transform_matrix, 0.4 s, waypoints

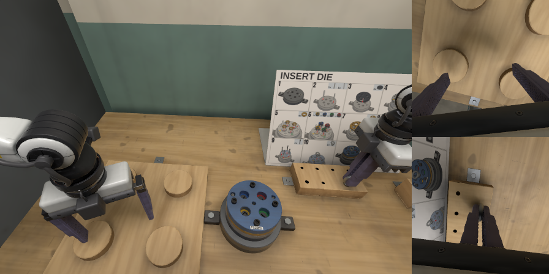R 472 -384 56, 0 0 -100, -100 5 0, 7. L 326 203 71, 0 0 -100, 38 -92 0, 128. Base. Camera 153 3 502, 73 2 -68, 3 -100 0
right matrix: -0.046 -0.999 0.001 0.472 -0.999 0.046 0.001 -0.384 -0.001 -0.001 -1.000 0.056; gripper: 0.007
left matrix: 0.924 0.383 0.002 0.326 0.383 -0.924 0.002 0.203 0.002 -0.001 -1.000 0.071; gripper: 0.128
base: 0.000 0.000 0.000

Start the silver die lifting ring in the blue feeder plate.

right matrix: -0.037 -0.999 0.001 0.472 -0.999 0.037 0.001 -0.383 -0.001 -0.001 -1.000 0.072; gripper: 0.000
left matrix: 0.924 0.383 0.003 0.326 0.383 -0.924 0.001 0.203 0.003 0.000 -1.000 0.071
